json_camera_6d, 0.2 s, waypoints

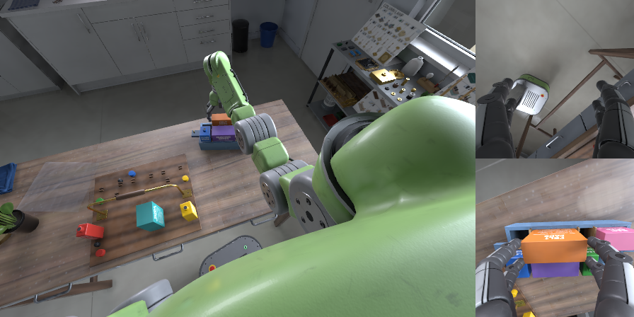R -69 -199 849, 1 48 88, 100 -2 0, 103, tips 18 -60 148, 18 59 148, -18 59 148, -18 -60 148. L -533 621 400, 0 50 87, -84 -48 27, 126, tips 18 74 147, 18 -74 147, -18 -74 147, -18 74 147. Base. Head -30 60. Camera 782, 0 -50 -87
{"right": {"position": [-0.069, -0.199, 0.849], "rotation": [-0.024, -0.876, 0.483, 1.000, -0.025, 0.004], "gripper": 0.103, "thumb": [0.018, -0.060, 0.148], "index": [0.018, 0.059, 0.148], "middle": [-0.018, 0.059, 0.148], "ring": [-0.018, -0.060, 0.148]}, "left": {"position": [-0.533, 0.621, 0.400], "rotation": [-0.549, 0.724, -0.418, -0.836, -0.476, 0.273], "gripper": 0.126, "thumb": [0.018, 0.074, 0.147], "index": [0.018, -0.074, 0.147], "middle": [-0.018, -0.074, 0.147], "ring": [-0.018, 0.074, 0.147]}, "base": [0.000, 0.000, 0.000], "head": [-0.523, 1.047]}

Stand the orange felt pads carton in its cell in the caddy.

{"right": {"position": [-0.069, -0.190, 0.868], "rotation": [-0.025, -0.877, 0.480, 1.000, -0.025, 0.006], "gripper": 0.089, "thumb": [0.018, -0.055, 0.149], "index": [0.018, 0.049, 0.149], "middle": [-0.018, 0.049, 0.149], "ring": [-0.018, -0.048, 0.149]}, "left": {"position": [-0.533, 0.621, 0.400], "rotation": [-0.549, 0.723, -0.419, -0.836, -0.477, 0.272], "gripper": 0.126, "thumb": [0.018, 0.074, 0.147], "index": [0.018, -0.074, 0.147], "middle": [-0.018, -0.074, 0.147], "ring": [-0.018, 0.074, 0.147]}, "base": [0.000, 0.000, 0.000], "head": [-0.523, 1.046]}
